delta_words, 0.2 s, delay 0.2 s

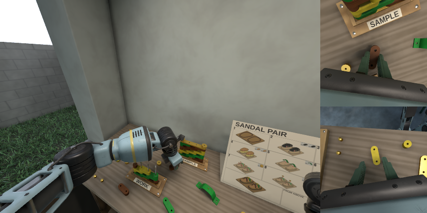R 407 489 51, -7 87 -49, -99 0 13, 42. L 73 507 367, 22 97 12, 47 0 -88, 20. Base. Camera 547, 0 43 90, 100 0 0

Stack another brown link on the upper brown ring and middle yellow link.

R right 0 L left 28 up 67 near 6 tipnear 2 cw 26 tipright 2 close 20
